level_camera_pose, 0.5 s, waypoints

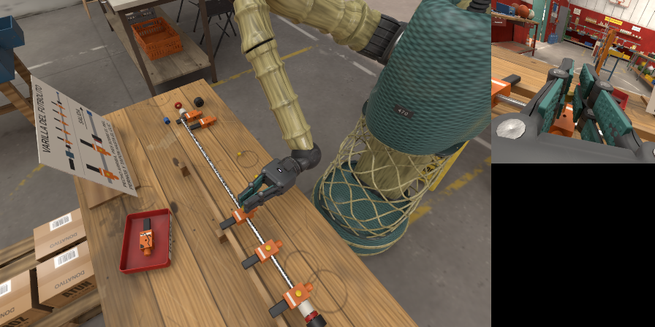R -23 589 328, -76 -2 -65, -65 0 76, 11. Base. Camera 734, -4 79 61, 100 4 0
R494647332424498435435500576011 B500500500

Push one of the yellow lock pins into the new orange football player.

R493649333424499435435500576006
